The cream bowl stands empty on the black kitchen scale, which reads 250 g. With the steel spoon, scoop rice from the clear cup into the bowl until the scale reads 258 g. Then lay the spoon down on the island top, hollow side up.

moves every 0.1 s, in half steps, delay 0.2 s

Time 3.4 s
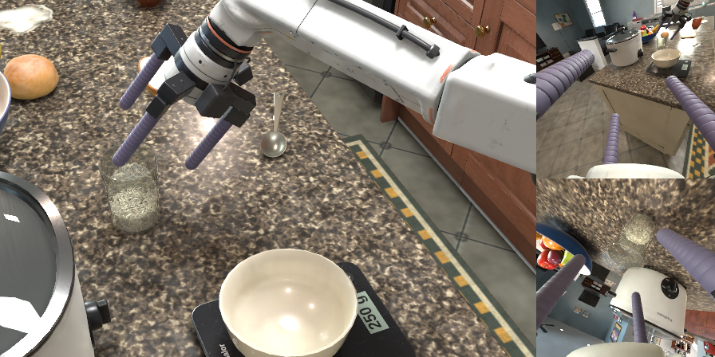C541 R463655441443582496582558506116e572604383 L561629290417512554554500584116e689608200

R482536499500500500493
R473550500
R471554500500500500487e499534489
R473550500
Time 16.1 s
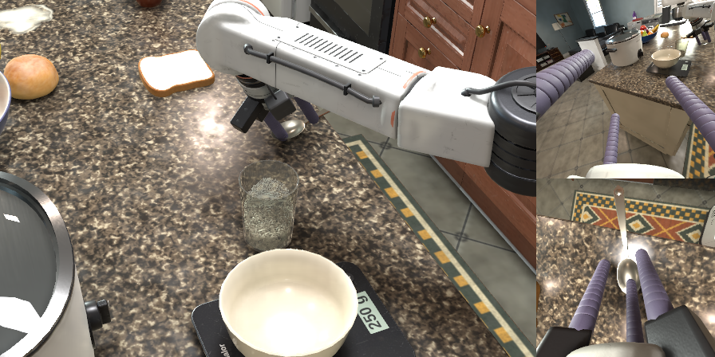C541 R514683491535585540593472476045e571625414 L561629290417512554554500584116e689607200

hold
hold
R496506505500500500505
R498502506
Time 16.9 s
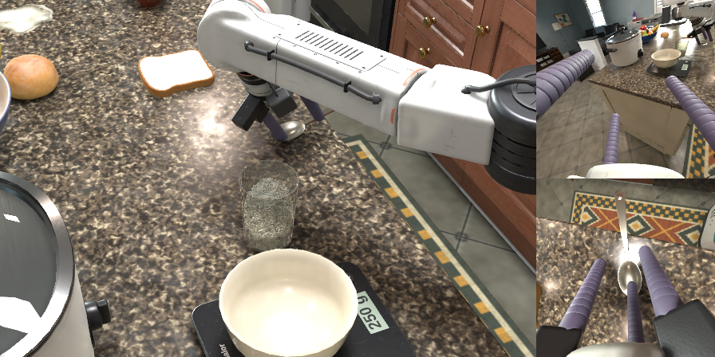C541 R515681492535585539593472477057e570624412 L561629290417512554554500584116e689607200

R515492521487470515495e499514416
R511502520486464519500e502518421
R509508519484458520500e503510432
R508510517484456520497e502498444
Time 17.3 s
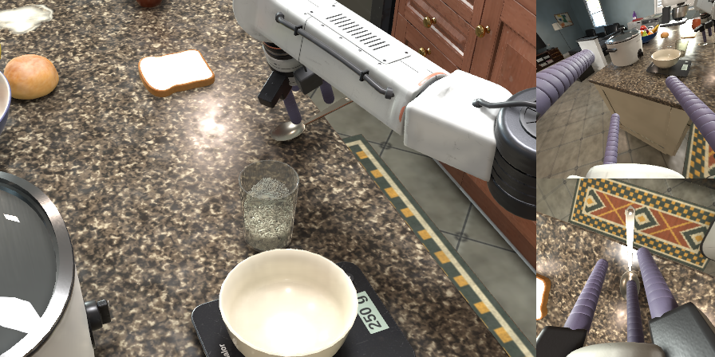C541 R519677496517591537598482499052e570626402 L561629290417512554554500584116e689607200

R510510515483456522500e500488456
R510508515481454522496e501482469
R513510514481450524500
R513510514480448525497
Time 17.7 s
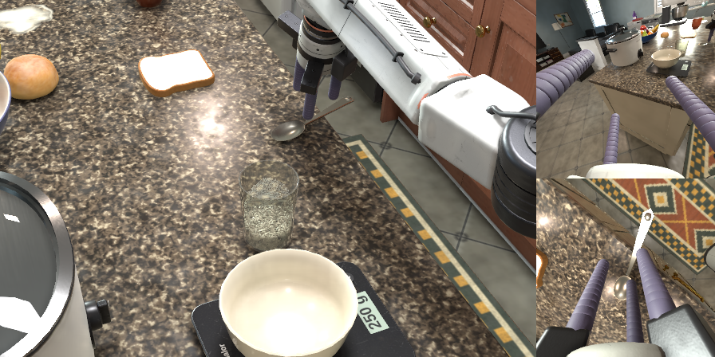C541 R521679499490596526594501533045e570625400 L561629290417512554554500584116e689607200

R515508515478448525500
R516508515478448525497e500428537
R517508513478448525500e506410552
R518506511478446525497e513420562
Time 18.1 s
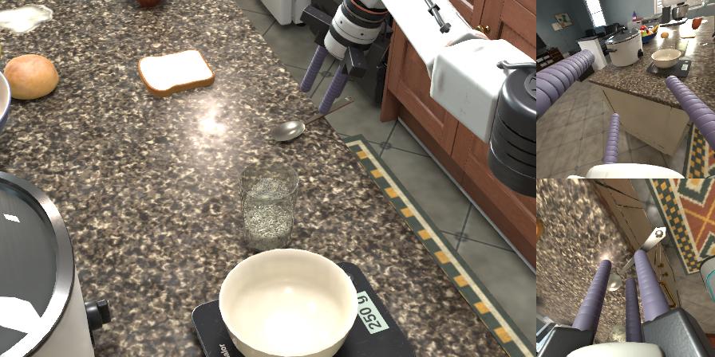C541 R524680501466594502572525565039e570615410 L561629290417512554554500584116e689607200

R518506509478446525500e523424578
R518506509480450525500
R514504508484462520500
R512504508488474513500
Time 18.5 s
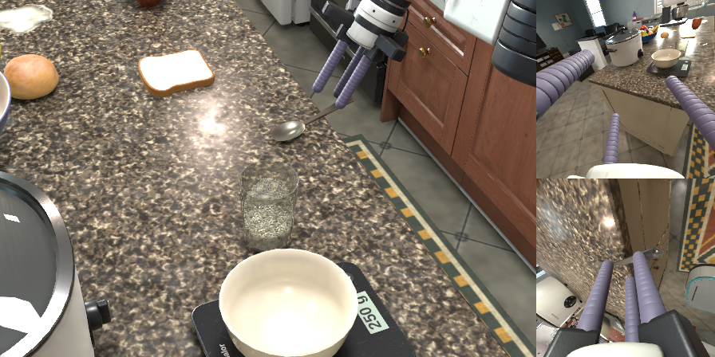C541 R528680503453584471535547581036e576603433 L561629290417512554554500584116e689607200

R505504506494486507500 L499500502
hold
hold
hold
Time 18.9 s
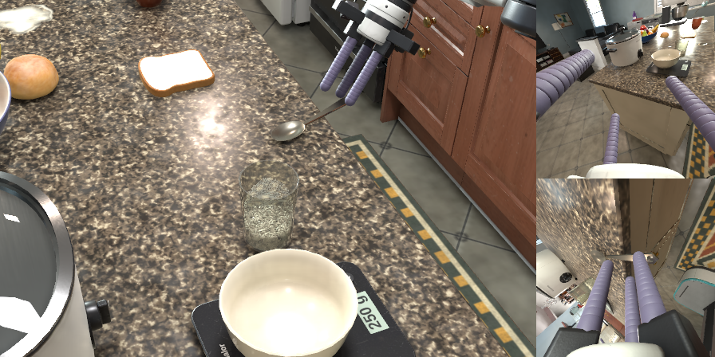C541 R530680503452579461521554582036e579602442 L561629290417512554554500584116e689607200

hold
hold
R499506504
R499508504
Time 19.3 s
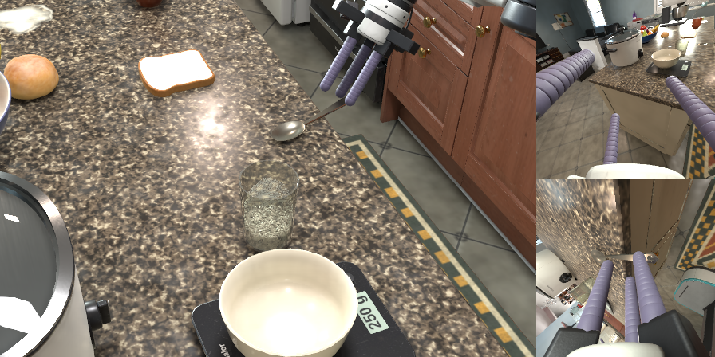C541 R530680503452579461522553582036e579602442 L561629290417512554554500584116e689607200

hold
hold
hold
R499518504500498500497
R499532504500498500495
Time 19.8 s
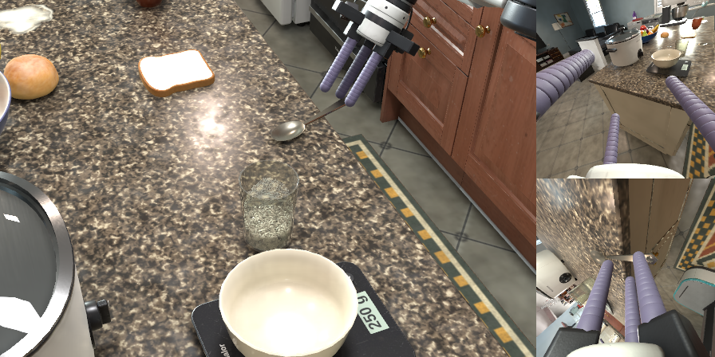C541 R530681503452579461522553582036e579602442 L561629290417512554554500584116e689607200

R499542504e486506475
R499542502500498500500e485508473
R499534502e486498469
R498524501e486492469
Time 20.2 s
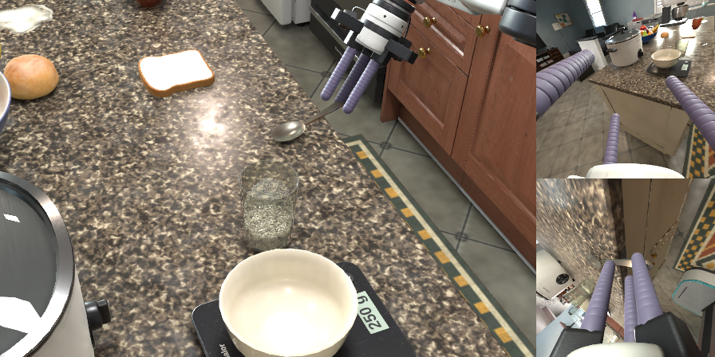C541 R530687503453579461521553582031e579607443 L561629290417512554554500584116e689607200

R498516501
hold
hold
R499504504498500499469
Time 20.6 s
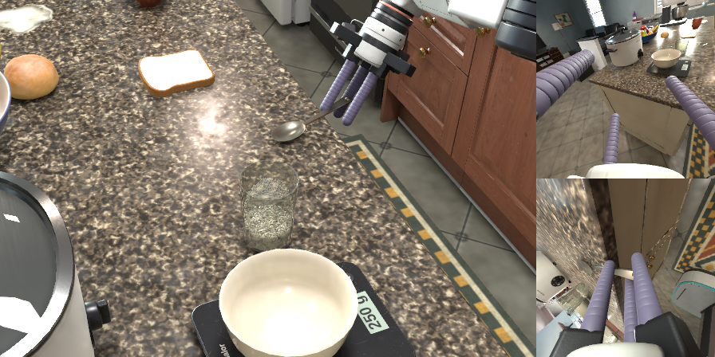C541 R530690503453579461520553582031e579609443 L561629290417512554554500584116e689607200

hold
R499506504
hold
hold
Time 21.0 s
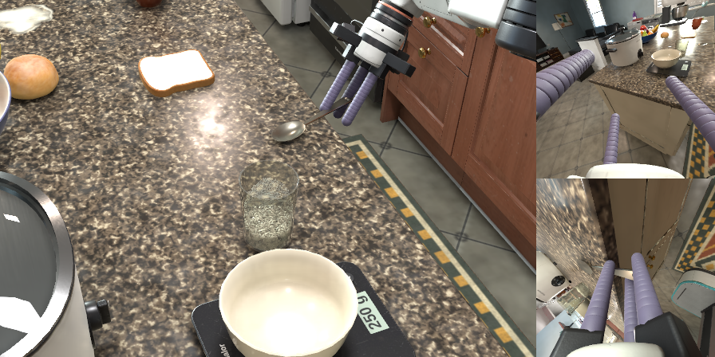C541 R530690503453579460520554582025e579609443 L561629290417512554554500584116e689607200

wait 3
R499498504
R498484501
R497466497501500498500
R498448491503500497500e482444441
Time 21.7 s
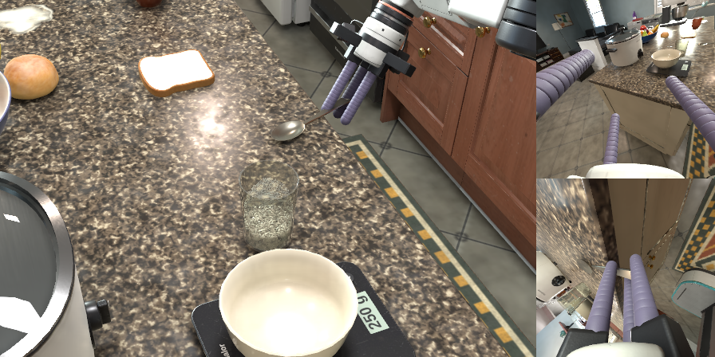C541 R530689503453579460521554582024e579607443 L561629290417512554554500584116e689607200

R501436475506500493500e476440412
R500428456510502488500e473432386
R500422442513502483500e480418367
R501420432516502480500e488422355
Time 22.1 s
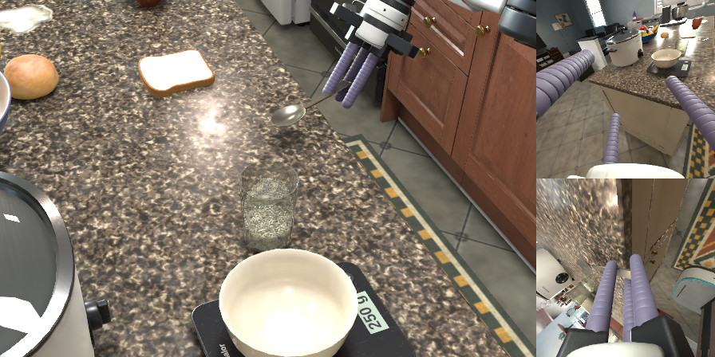C541 R530677498456582464523549584024e576598431 L561629290417512554554500584116e689607200

R502418430517502478500e494442348
R502420428517504478500
R499426425517504476500
R495430424520502473500e517478355
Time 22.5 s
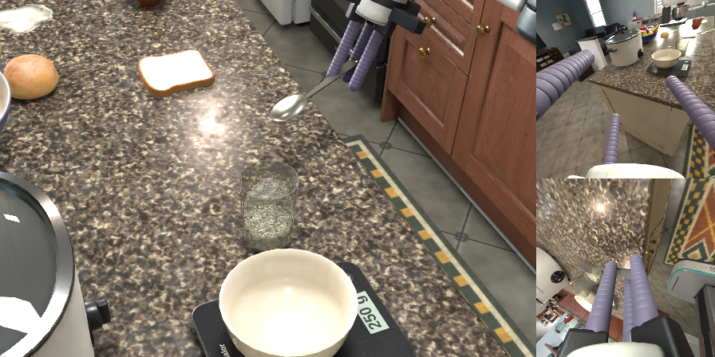C541 R530658483468592476531534589024e574586406 L561629290417512554554500584116e689607200

R492438421524504467500e520496358
R489448416527504464500e524506365
R483454416527504464500e529510379
R482460420526504466500e529508400
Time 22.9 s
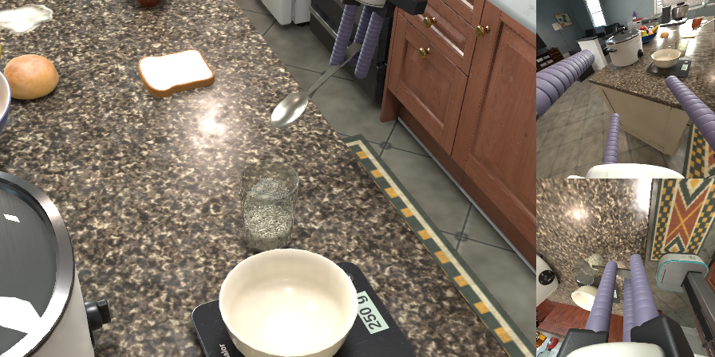C541 R529642465488599494539510591024e577586382 L561629290417512554554500584116e689607200

R486474442520504475500e526502424
R490484464511502484500e519500447
R496494486504500493500
R498502499501500498500
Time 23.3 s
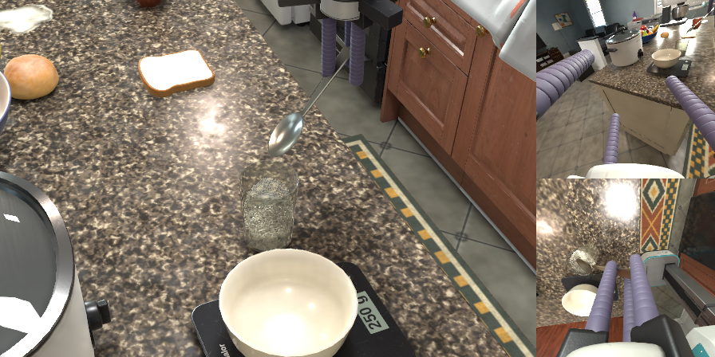C541 R525634449510599512541485590024e579588372 L561629290417512554554500584116e689607200

hold
R499502502
hold
hold
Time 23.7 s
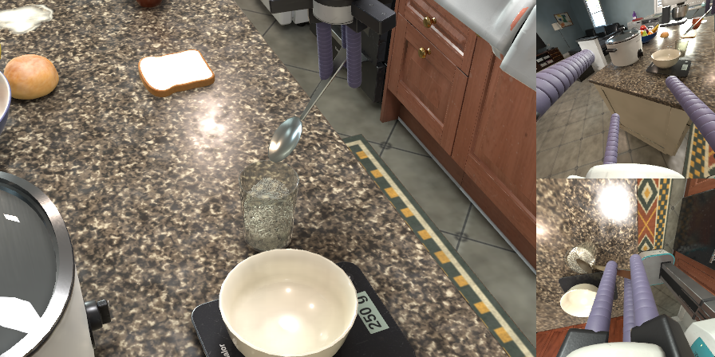C541 R525634448512598513541483590024e579588371 L561629290417512554554500584116e689607200

R499500502
hold
hold
R501502502
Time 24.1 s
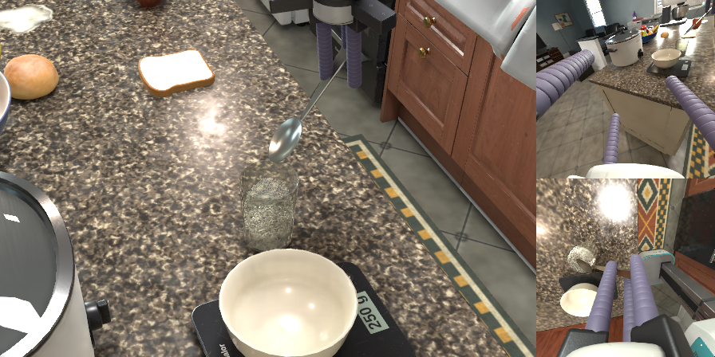C541 R525633448512598513541483590024e579588371 L561629290417512554554500584116e689607200

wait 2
R487512494508500488500
R475524485517502476500
R469538478523502469500
R469546478524500467500
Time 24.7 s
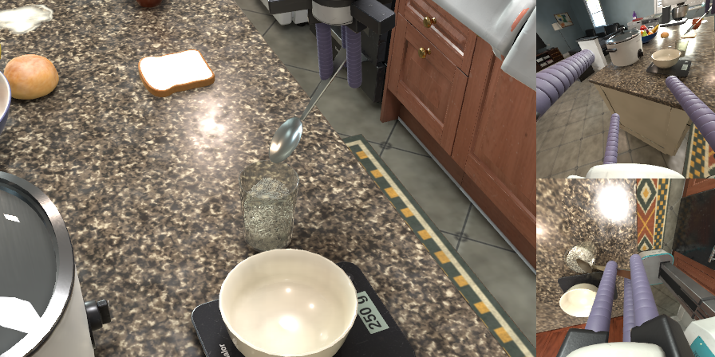C541 R524635446518597517540477589024e578591372 L561629290417512554554500584116e689607200

R473550484521500471500e492546493
R480550490517500478500
R489546495511500484500
R496538499507500492500
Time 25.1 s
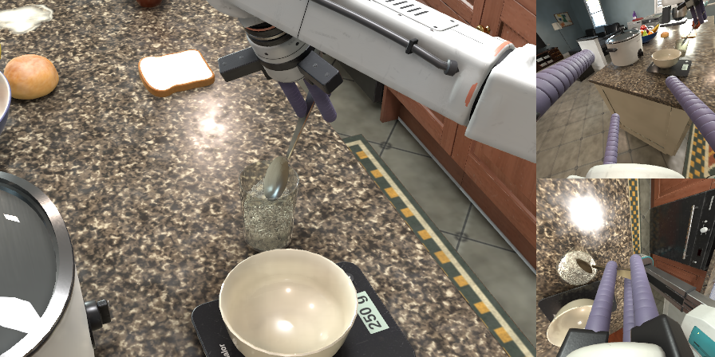C541 R517644442540586533532453582024e575601376 L561629290417512554554500584116e689607200

R503532505496500507500
R510530509484500520500
R515528513478500527500e524496438
R516528515477500531500
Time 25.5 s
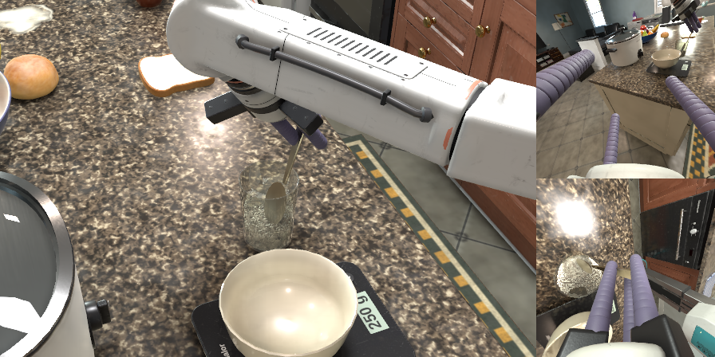C541 R517652441541585534532452582024e575604374 L561629290417512554554500584116e689607200

R516530515476500533500
R516528517476500533500
R518528518477500531500
R520524518477500531500e518482466
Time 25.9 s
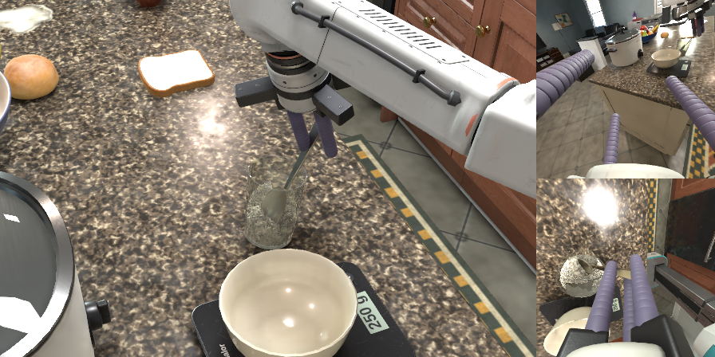C541 R521658444519597517540476588024e577602368 L561629290417512554554500584116e689607200

R520518518477500531500e517480471
R518514518477500529500e515474477
R518506516480500525500
R516500515481500522500
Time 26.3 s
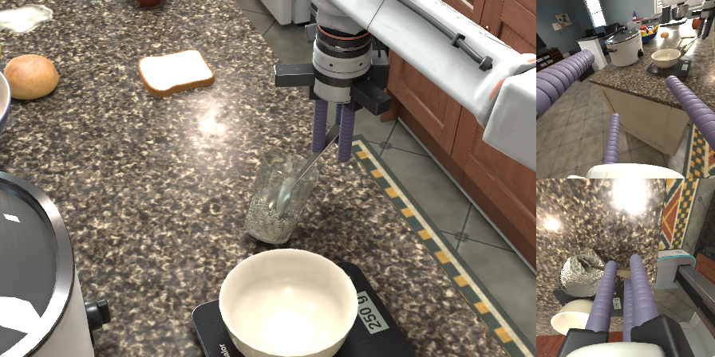C541 R525662447495600500543502590024e577598369 L561629290417512554554500584116e689607200

R510494509480502517500
R503492503479504515500
R497494497478504512500
R492498493480504513500e513468489
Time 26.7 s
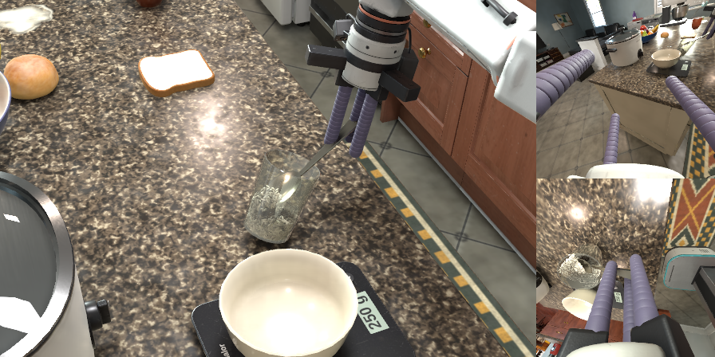C541 R528661449479597485542522588024e577590375 L561629290417512554554500584116e689607200

R490504497493498523500e516492461
R491510502507494533500
R496510505503496534500
R500506506492498527500
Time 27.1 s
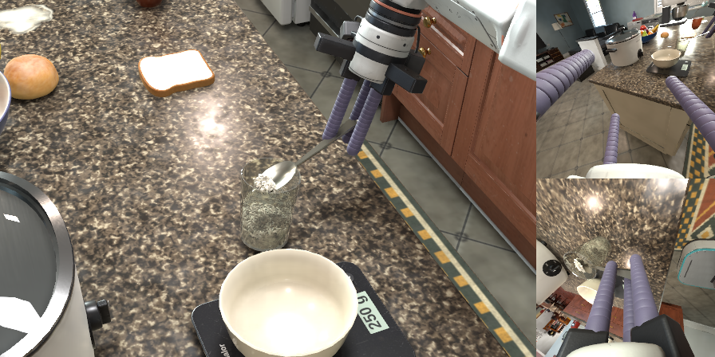C541 R526661448468592476539536585024e577588377 L561629290417512554554500584116e689607200

R502504507481498515500
R503504505475500507500
R501502502482500503500
R502502501
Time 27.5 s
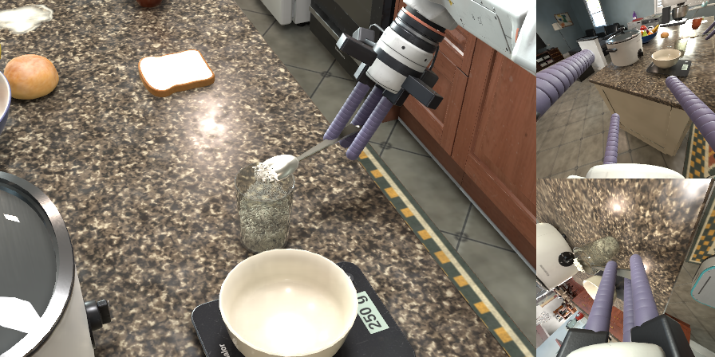C541 R526662448450581469529549582024e578583383 L561629290417512554554500584116e689607200

hold
hold
hold
hold
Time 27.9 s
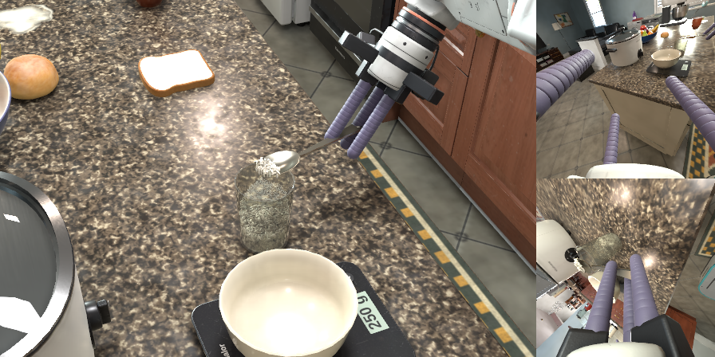C541 R526662448450579465528553580024e578582385 L561629290417512554554500584116e689607200

R500502500
R500498492498498499500e513496454
R502494480500494500500e517492449
R500494471500490500500e522482446
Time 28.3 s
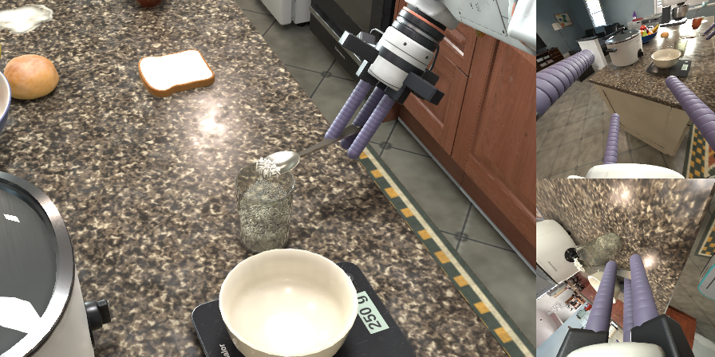C541 R526662447450579465528553580024e578582384 L561629291417512554554500584116e689607200

R499494460499484502500e522482444
R499498452498480501500e523486442
R498502443498476499500e524488440
R495506438501474498500e524492438
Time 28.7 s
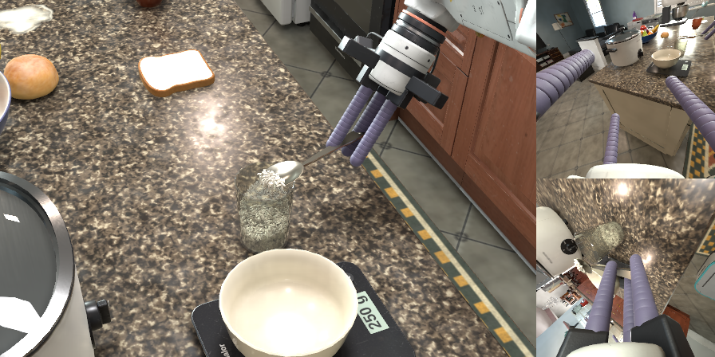C541 R526660441452579462522553582024e579581381 L561629290417512554554500584116e689607200

R496508436501476498500e526496431
R495508438503478497500
R496506443508484494500
R497506447513492489500
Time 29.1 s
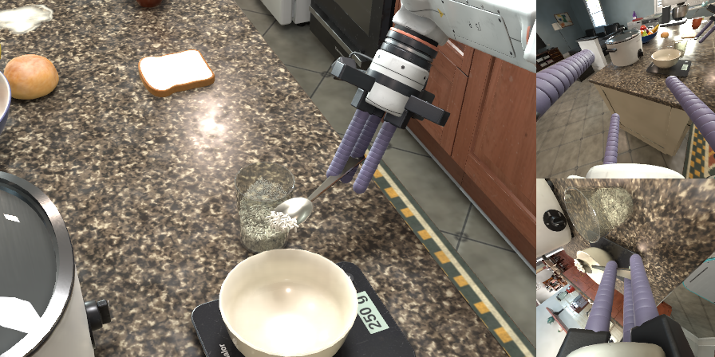C541 R525661425462580453506552585024e582581372 L561629290417512554554500584116e689607200

R497504451515498485500e545516401
R500498456516502480500e546518407
R504492466512506472500e542506427
R506486473508512465500
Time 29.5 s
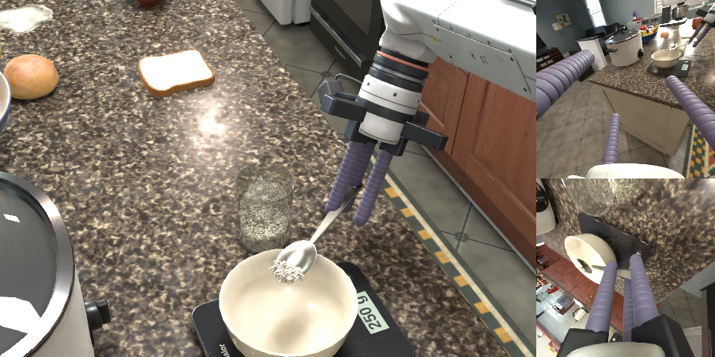C541 R525662414471586459505544590024e585584361 L561629290417512554554500584116e689607200

R507482481506516458500
R506476487503520453500
R503474488502522451500e504472514
R499472489502522451500
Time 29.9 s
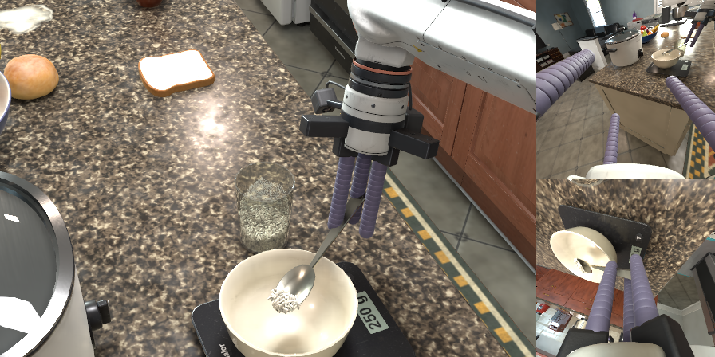C541 R526658407495595468526532591024e588582358 L561629290417512554554500584116e689607200

R495476488501520452500e498460541
R493476490500520456500e498452558
R490478491502518459500e496458565
R488482490502518463500e491472566
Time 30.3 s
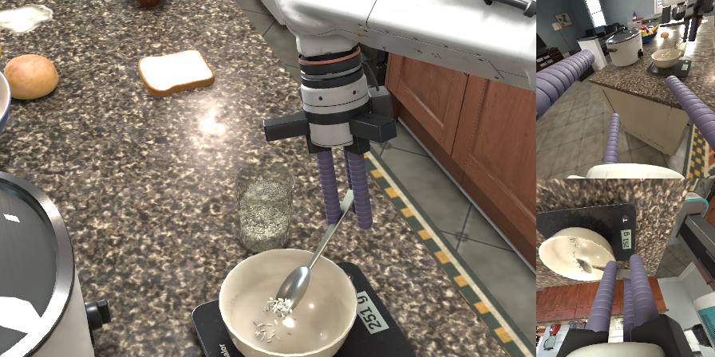C541 R526652404526592469549515586024e584575373 L561629290417512554554500584116e689607200

R488488492502514471500e496482551
R491492495499510481500e499488531
R496496499498506491500e505488506
R499500502
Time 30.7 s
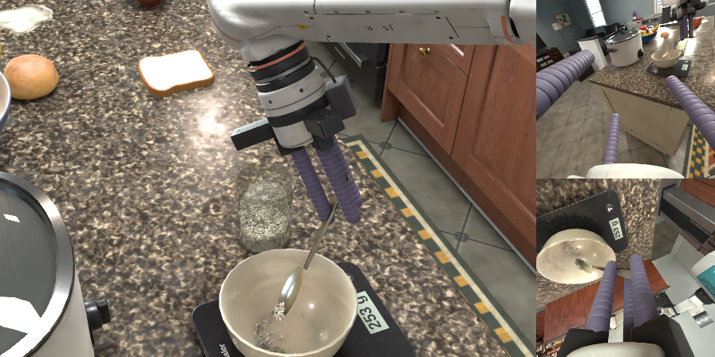C541 R523648402544583467560500580024e581573390 L561629290417512554554500584116e689607200

hold
hold
R499502502500500500500
hold
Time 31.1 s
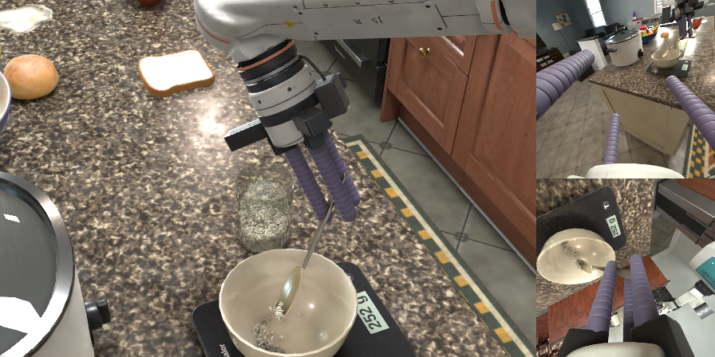C541 R523647402546582466562498579024e581573391 L561629290417512554554500584116e689607200

hold
hold
hold
hold
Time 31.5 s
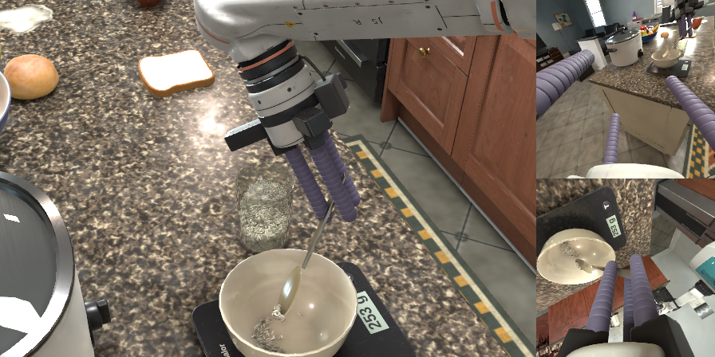C541 R523647402546582466562498579024e581573391 L561629290417512554554500584116e689607200

hold
hold
R505510506498494514500
R509518511496488528500
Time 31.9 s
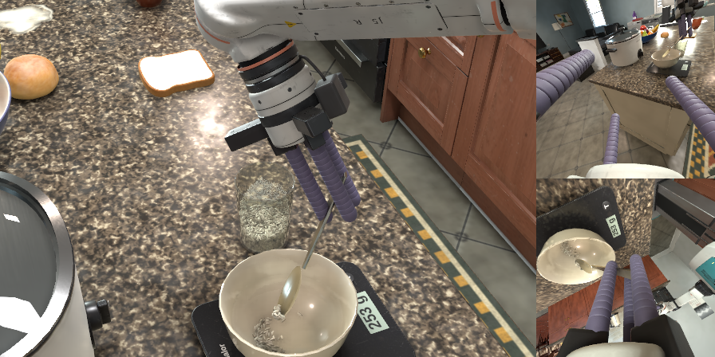C541 R523647402546582466562498579024e581573391 L561629290417512554554500584116e689607200

R513520514496484534500
R510522515496482536500
R506526516495482538500e536492411
R505530518495480540500e536500412
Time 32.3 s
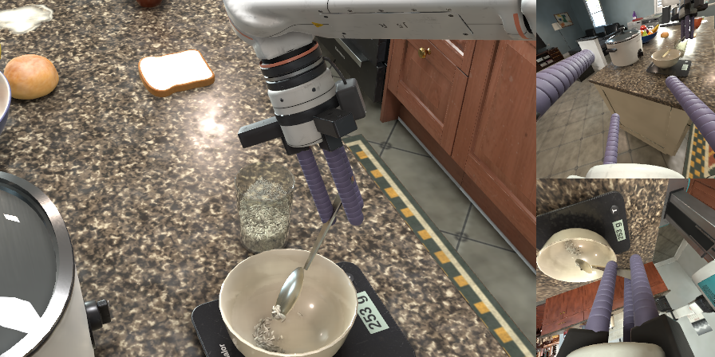C541 R525651403531589467553512584024e585570378 L561629290417512554554500584116e689607200

R501532517496478543500e533508416
R497532518495478546500e532510424
R498530522494480548500e530504440
R503520538492484550500e526492462
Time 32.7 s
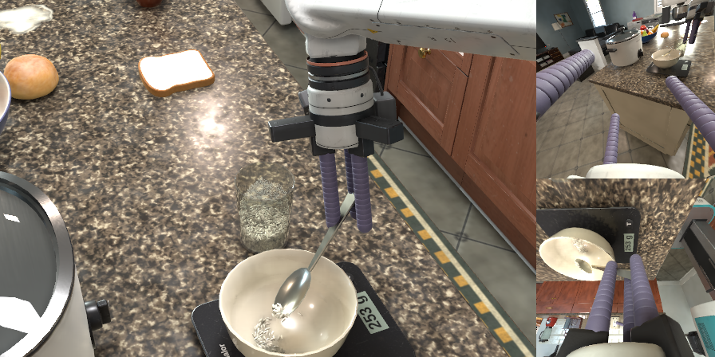C541 R526657406507594466533530590024e588572367 L561629290417512554555500584116e689607200

R507506560492492548500e520482481
R511496576495502540500e515476498
R512490582498510529500e510476507
R509486586501518513500e507484504
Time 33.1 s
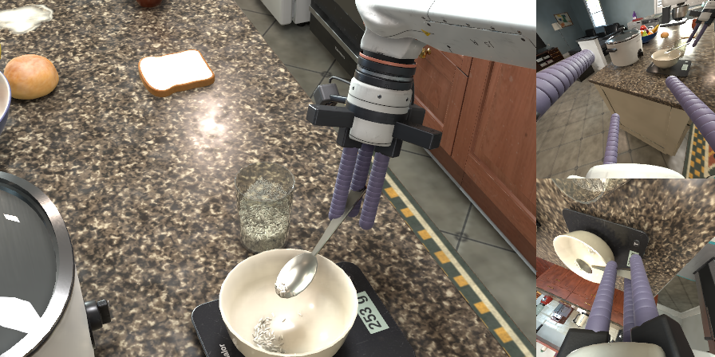C541 R527660416476589461512542590024e589570369 L561629290417512554555500584116e689607200

R505484589504524501500e506490500
R503484590506528495500e507492498
R500482585509528492500e507496490
R500472566516520482500e508506465
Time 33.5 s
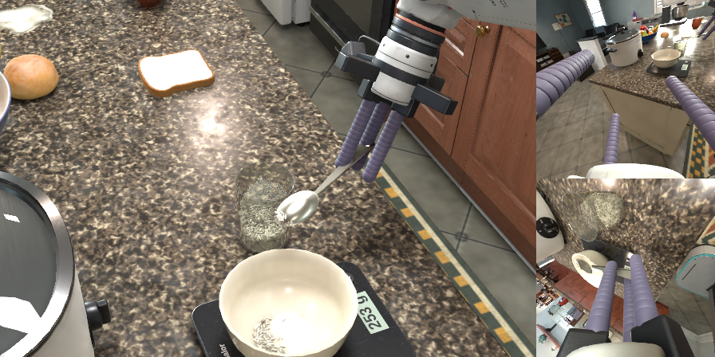C541 R529656435463587467522542588024e586569378 L561629290417512554554500584116e689607200

R495462544526512468500e511518441
R486456521536506456500e510530428
R478452504542502448500e507536431
R474458488541500445500e502540442
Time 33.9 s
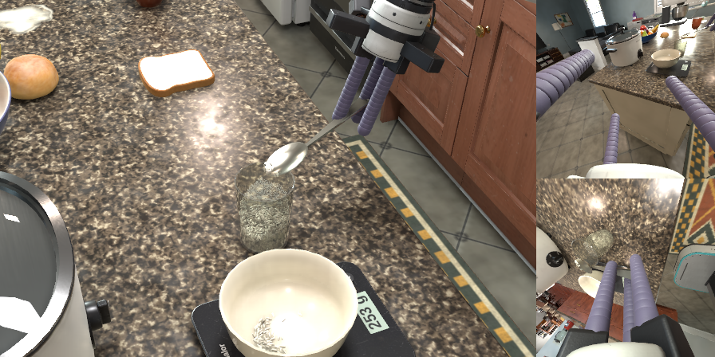C541 R528649448476596485540523589024e584573375 L561629290417512554554500584116e689607200

R472470482538500448500e498542456
R471484479534500456500e496538470
R471490477531500459500e494534484
R474508476527500464500e490536491
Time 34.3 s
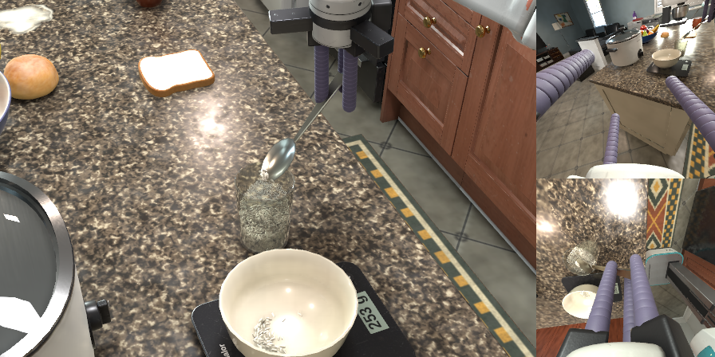C541 R522640445516598515541479589024e581583372 L561629290417512554554500584116e689607200

R478530477524500467500e490544493
R482544482520500475500
R487544488514500479500
R495538494
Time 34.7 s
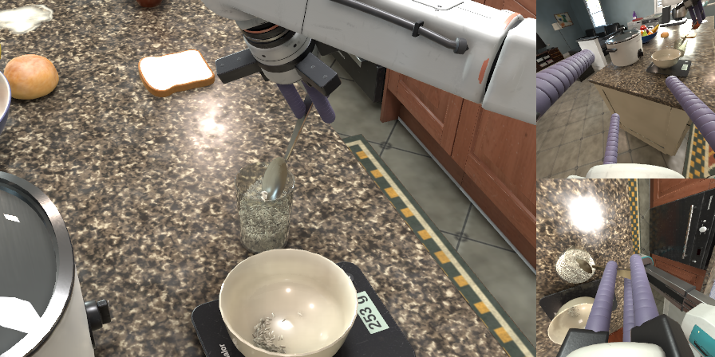C541 R517643439541585535531452582024e576594377 L561629290417512554554500584116e689607200

R503532505497500503500
R510530509487500515500
R513528512481500524500
R514528517479500529500e526478439
